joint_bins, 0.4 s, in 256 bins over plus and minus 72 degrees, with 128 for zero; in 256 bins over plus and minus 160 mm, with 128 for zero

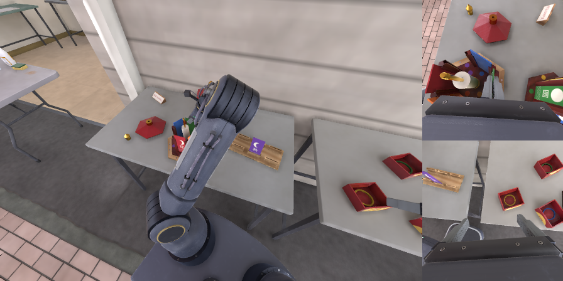R joints 15 -9 -2 106 2 56 -46, 409 -328 279, 46 21 -86, 41 -91 0, 110. L joints -33 49 -70 93 -8 51 88, 453 441 131, -14 54 -83, 97 24 0, 2. Torso joints 426. Camera 36 41 674, 52 34 -78, 55 -84 0

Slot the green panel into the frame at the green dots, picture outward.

128 128 128 128 128 128 128 255 128 128 128 128 128 128 128 42 128
